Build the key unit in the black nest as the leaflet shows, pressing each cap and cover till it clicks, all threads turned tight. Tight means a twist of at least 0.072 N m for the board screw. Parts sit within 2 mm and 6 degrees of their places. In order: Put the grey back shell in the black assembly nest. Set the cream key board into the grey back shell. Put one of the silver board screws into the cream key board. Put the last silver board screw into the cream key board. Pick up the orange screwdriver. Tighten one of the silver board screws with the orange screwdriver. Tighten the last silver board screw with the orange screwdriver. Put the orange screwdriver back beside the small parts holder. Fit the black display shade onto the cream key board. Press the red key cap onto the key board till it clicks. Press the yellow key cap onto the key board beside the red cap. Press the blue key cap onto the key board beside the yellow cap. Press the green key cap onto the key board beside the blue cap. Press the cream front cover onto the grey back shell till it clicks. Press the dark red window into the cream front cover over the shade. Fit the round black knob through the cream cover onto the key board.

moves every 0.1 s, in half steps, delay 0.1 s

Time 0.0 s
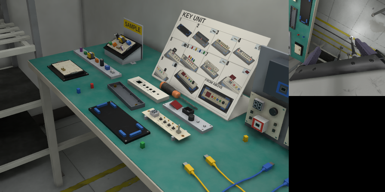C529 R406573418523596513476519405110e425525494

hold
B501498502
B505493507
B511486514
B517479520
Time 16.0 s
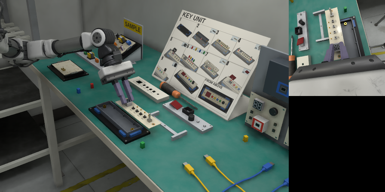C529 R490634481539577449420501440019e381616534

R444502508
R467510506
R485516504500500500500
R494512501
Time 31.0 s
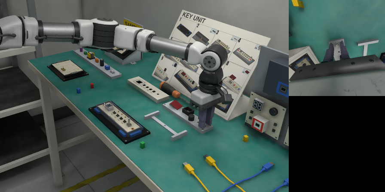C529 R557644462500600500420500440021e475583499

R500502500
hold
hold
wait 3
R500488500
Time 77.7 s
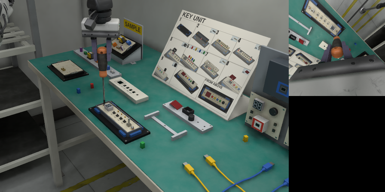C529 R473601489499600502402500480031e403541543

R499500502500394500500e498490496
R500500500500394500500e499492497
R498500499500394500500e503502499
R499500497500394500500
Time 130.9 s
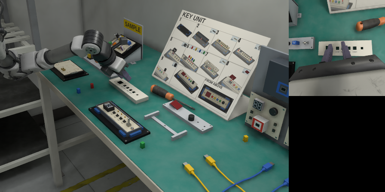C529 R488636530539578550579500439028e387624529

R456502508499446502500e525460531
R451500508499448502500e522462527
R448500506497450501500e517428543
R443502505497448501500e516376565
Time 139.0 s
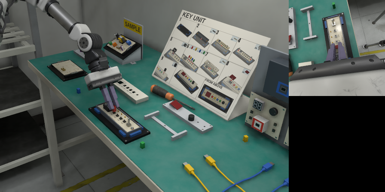C529 R484638475537579451420501440010e393552546

hold
R501502498
R501498498
R500498500
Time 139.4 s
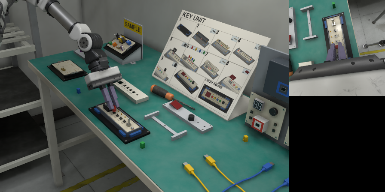C529 R484638474537579451420501440010e394552546

hold
hold
R498500499
R500500500
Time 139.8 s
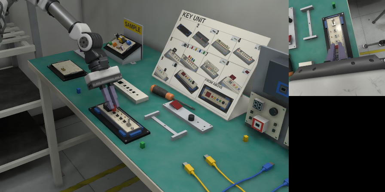C529 R484638474537579451420501440010e394551546

R502500501
hold
R497502501
R498502499
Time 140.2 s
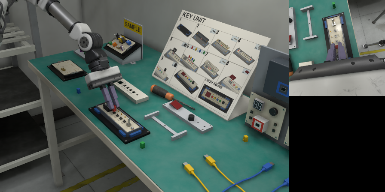C529 R484638475537579451420501440010e394552546

R501500498
R501502498
hold
hold
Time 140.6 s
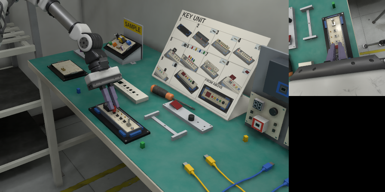C529 R484638474537579451420501440010e394552546

hold
R500506500
R499510502
R500512500
R500514500
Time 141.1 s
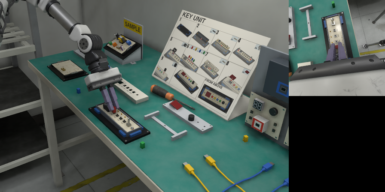C529 R484639474537579451420501440010e394552546

R500514500
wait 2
R500508500
R502502501502502501510
R500500500502502501509
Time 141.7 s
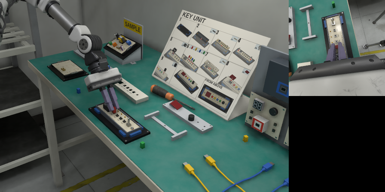C529 R484639474537579451420501440010e394553546

hold
hold
hold
hold
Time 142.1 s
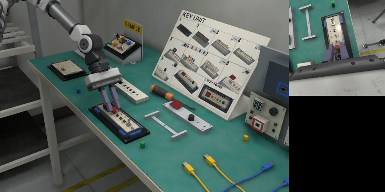C529 R484639474537579451419501441019e394552546

hold
hold
R502488501
R506478499500498500500
R519472496500492500500
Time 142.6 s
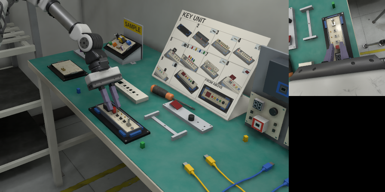C529 R484637474537579451420501440019e394551546

R540474491498486499500
R566482485498476499500e564474491
R589492476498466499500e586492491
R602498471498462499500e595520492
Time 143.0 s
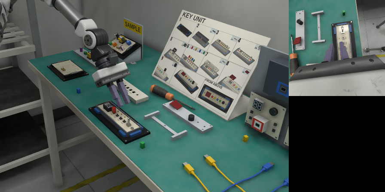C529 R497633471545579458431501428019e407546544

R607502471498458496500
R608502472498456496500
R608504472499456497500
R608504472501458496500e598572470
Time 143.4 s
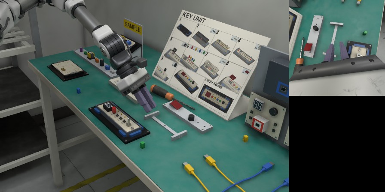C529 R520633465557577472456501410019e426561542

R607504474501458496503
R607504474501456496500
R605506475501456496500
R605506475501458496500e597534428
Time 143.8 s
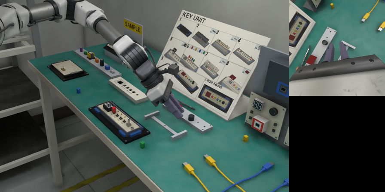C529 R543634460565575491486501401022e447572531

R605506475501458496500e598520417
R605504475501456496500e591524409
R603502476501456496500e584524402
R603504476502458497500e578516393
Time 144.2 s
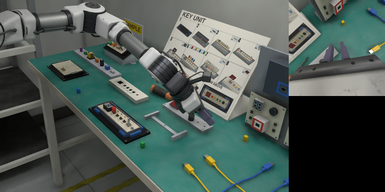C529 R565634454567573512517500401022e466577513

R601504477502458497500e573514383
R587504479501462496500e561512386
R570504482499470497500
R547504488501480498500
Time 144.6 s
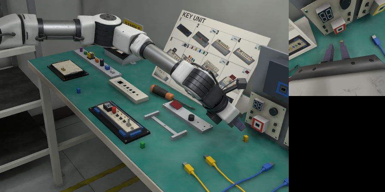C529 R584635449563572529542500409022e479579489

R525506495501488498500
R512506501
R503502502500498500500
hold
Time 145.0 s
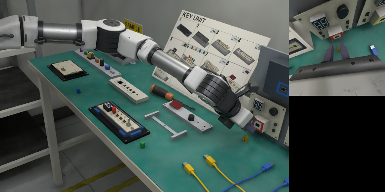C529 R587636449561572533548500412022e481580483

R500500500
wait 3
R500508500500498500500
R502516501500496500500
R502528501500494500500
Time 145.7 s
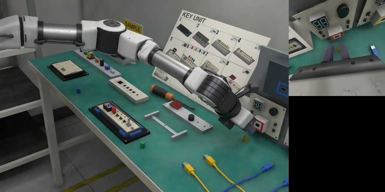C529 R588638449561572534549500413022e481581482

R499534502
R499530502500498500500
R500520500500498500478
R500512500
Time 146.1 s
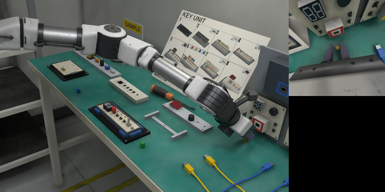C529 R588644449560572535551500414022e481584480

hold
R500502500
hold
hold
hold
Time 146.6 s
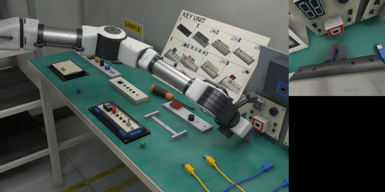C529 R588644449560572535551500414010e481584480

hold
R500488500
R497472501500502500500
R488454504500506500500
R471446507500512500500
R447460514500524500500
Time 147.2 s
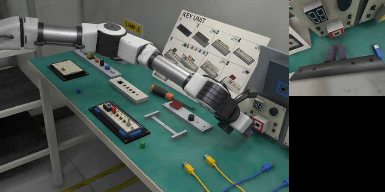C529 R586637449561572533548500412010e480580487

R424482519500534500500
R408496522499540502500
R398498522499544502500
R393498522499546502500
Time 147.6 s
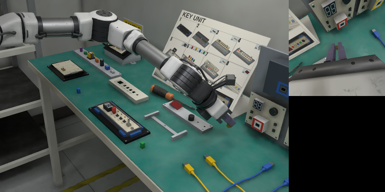C529 R569633453568571517525500403010e467577512

R393498522499546502500e408482602
R392498523499546502500e404474592
R390498522499546502500e396472584
R390498522499546502500e394466573
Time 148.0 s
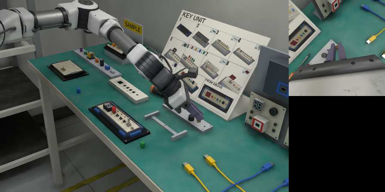C529 R546632458570571494492500400010e447573532

R390498522499548502500
R389498524499548502500
R388496525499546502500e399418535
R388496525500546500500e408388517
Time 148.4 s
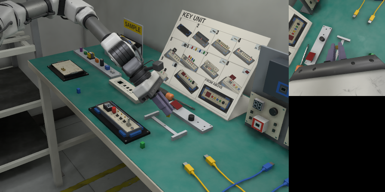C529 R523632463563572471459500409010e424561543

R392496523500546500500e428370495
R413496521499536502500e455384481
R440498517499526502500e477410477
R453500516500520500500
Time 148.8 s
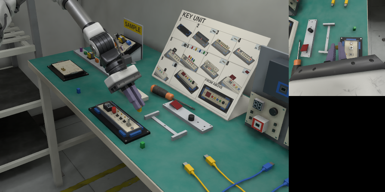C529 R502631467552572454434500425010e413538541

R454502514501518498500
R449506511500522500500
R444512510498524499500
R457520507498518499500
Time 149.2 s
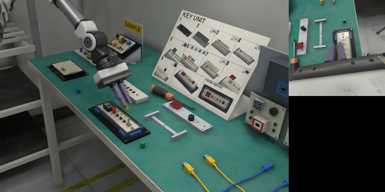C529 R492632469545572447424500436010e397550546

R477524501500510500500
R493520500
hold
hold
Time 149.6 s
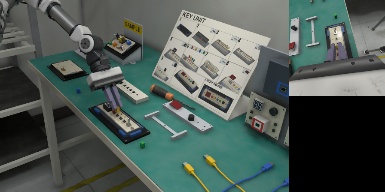C529 R487636470541572444419500441010e394555547

hold
hold
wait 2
R500506500
R502510501
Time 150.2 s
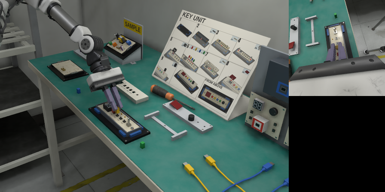C529 R487636470541572444420500441010e395555547

R502510501
R500508500
R500508500502500501500
hold
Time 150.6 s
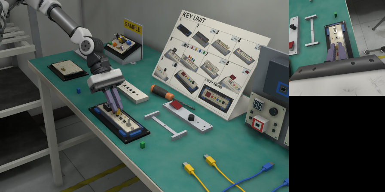C529 R487637470542572444420500441010e395556547

R500508500502500501500
hold
hold
R499502497
R499498497
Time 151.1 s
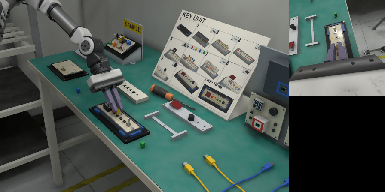C529 R487637470542572444420500440010e395555547

R498496499
R499496502
hold
R498500499
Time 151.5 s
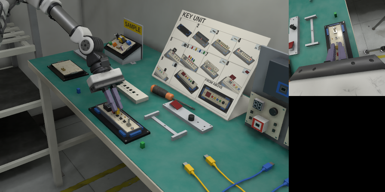C529 R487637470541572445420500441010e395555546

R501502498
R502502501
hold
R497500501
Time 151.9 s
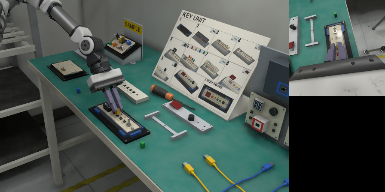C529 R487637470541572445420500441010e395555547

R498500499
R501500498
R503502499
R500502500
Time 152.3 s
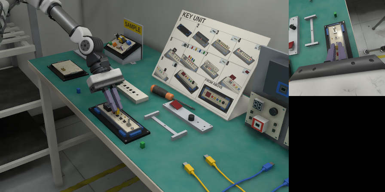C529 R487637470541572445420500441010e396555547

hold
hold
hold
R500506500
R500512500
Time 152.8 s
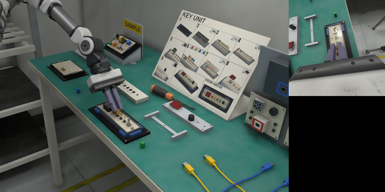C529 R487638470541572445420500441010e396555547

R500514500
R499516502
hold
hold
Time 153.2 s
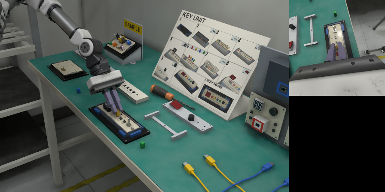C529 R487638470542571444420501441010e396556547

R500508500
R502502501501500503510
R502502501501500503509
hold
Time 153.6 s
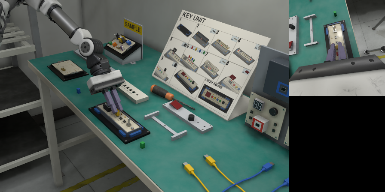C529 R487639470541572444420500441015e396556547

hold
hold
hold
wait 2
R500488500
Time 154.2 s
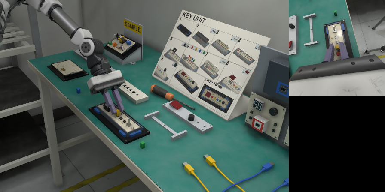C529 R487639470541572444420500441019e396556547

R498476503
R490472518
R482476536502498501500
R462486559503498502500
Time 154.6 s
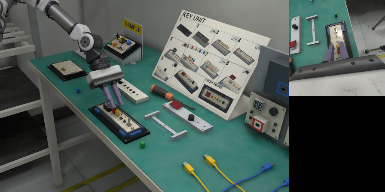C529 R485634474541573445420500440019e389555546

R444496575505498503503
R432502582505498503500
R426506583505498503505
R426508583505498503500
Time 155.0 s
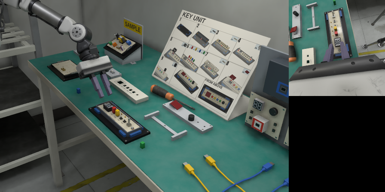C529 R471633491540576448421500439024e366557542

R425508582504498505500
R425508582504498505500
R426508580505498503503
R432508572505498503500
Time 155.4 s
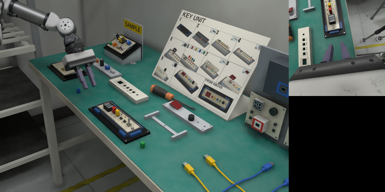C529 R455635508539578451422500437027e348559533

R442508560504498505500e457492471
R462508542e480492484
R480508523
R492506509
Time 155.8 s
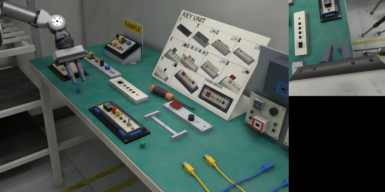C529 R446636517538580453423500437027e341559529

hold
R500500500
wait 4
R500508500
R498518499
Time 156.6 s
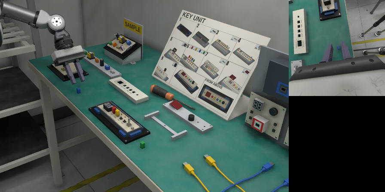C529 R446637518538580453423500437027e341559529

R498528499500498500500
R498534499
R500530500
R500522500502500501473
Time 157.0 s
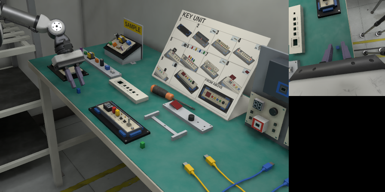C529 R446643517539580453423500436027e342562530

R499512502
R500506500
R500502500
hold
